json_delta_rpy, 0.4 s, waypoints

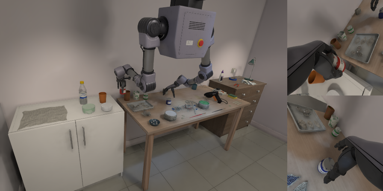R 430 -348 104, 0 0 -100, 88 48 0, 96, tips 15 -12 123, 26 105 125, 5 106 125, -16 106 122, -40 102 103. L 470 168 217, 0 0 -100, -83 56 0, 46, tips 16 -16 124, 23 -77 126, 5 -79 126, -13 -70 122, -33 -71 109. Base. Camera -729 728 730, 77 -50 -38, -52 -85 7

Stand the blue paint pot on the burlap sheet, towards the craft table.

{"right": {"position": {"x": -6.0, "y": -2.7, "z": -68.0}, "grip": 0.79, "thumb": {"thumb_x": 0.1, "thumb_y": 14.9, "thumb_z": 0.8}, "index": {"index_x": -1.4, "index_y": -13.9, "index_z": 0.8}, "middle": {"middle_x": 0.0, "middle_y": -15.6, "middle_z": 0.0}, "ring": {"ring_x": 1.4, "ring_y": -14.8, "ring_z": 0.0}, "little": {"little_x": 2.7, "little_y": -11.2, "little_z": 4.7}}, "left": {"position": {"x": -0.1, "y": 0.9, "z": 0.4}, "grip": 0.33, "thumb": {"thumb_x": 3.1, "thumb_y": -29.1, "thumb_z": -7.1}, "index": {"index_x": -1.0, "index_y": 16.7, "index_z": -3.1}, "middle": {"middle_x": 0.0, "middle_y": 11.6, "middle_z": -2.4}, "ring": {"ring_x": -0.1, "ring_y": 2.3, "ring_z": -0.6}, "little": {"little_x": -0.4, "little_y": 0.2, "little_z": 0.0}}, "base": {"forward": 0.0, "left": -0.4, "turn_left": 0.0}}
